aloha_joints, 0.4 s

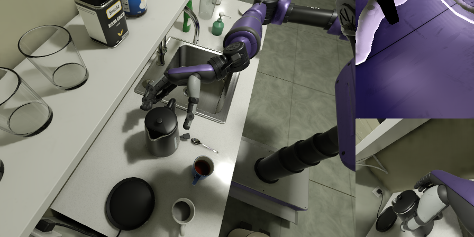R joints 83 15 -83 104 -153 51 -49, 766 266 183, 7 87 -49, 100 -8 0, 152, tips 26 -7 218, 37 171 220, 7 171 219, -22 172 213, -49 171 185. L joints 130 -18 72 108 86 108 90, 536 642 484, 0 0 -100, -100 0 0, 168, tips 26 19 216, 37 -182 218, 7 -183 219, -22 -184 213, -49 -181 180. Torso joints 430. Camera 633 565 753, 13 -46 -88, -93 -37 5
[2.267, -0.321, 1.250, 1.883, 1.495, 1.877, 1.571, 1.00, 0.026, 0.019, 0.216, 0.037, -0.182, 0.218, 0.007, -0.183, 0.219, -0.022, -0.184, 0.213, -0.049, -0.181, 0.180, 1.448, 0.267, -1.452, 1.808, -2.667, 0.888, -0.851, 0.90, 0.026, -0.007, 0.218, 0.037, 0.171, 0.220, 0.007, 0.171, 0.219, -0.022, 0.172, 0.213, -0.049, 0.171, 0.185, 0.430]

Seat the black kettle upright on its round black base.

[2.267, -0.320, 1.251, 1.881, 1.493, 1.878, 1.572, 1.00, 0.026, 0.019, 0.216, 0.037, -0.182, 0.218, 0.007, -0.183, 0.219, -0.022, -0.184, 0.213, -0.049, -0.181, 0.180, 1.404, 0.197, -1.463, 1.743, -2.737, 0.887, -0.830, 0.90, 0.026, -0.007, 0.218, 0.037, 0.171, 0.220, 0.007, 0.171, 0.219, -0.022, 0.172, 0.213, -0.049, 0.172, 0.185, 0.430]
